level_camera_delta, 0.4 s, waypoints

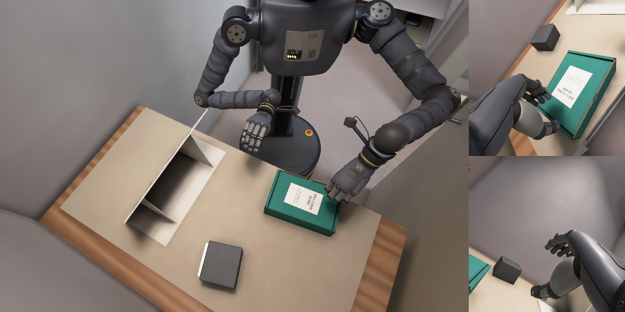R 23 783 432, -31 47 -83, -16 -88 -44, 73, tips 15 2 125, 21 91 125, 4 91 126, -13 91 122, -27 92 108. L 262 777 291, 4 100 3, 78 -5 62, 41, tips 15 -19 125, 21 -75 125, 4 -75 125, -12 -76 122, -28 -78 109. Base. Camera 1782, -6 89 46, 100 7 0

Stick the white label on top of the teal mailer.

done
